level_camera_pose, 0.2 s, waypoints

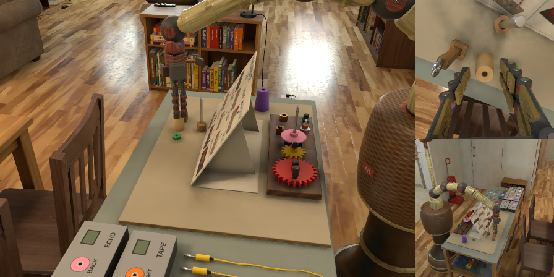R -102 657 1233, 1 100 0, 31 0 -95, 52. Base. Camera 751, 0 53 85, 100 0 0
R475664558501600500531500405052 B500500500

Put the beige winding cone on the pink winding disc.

R475666558499600500531500405052
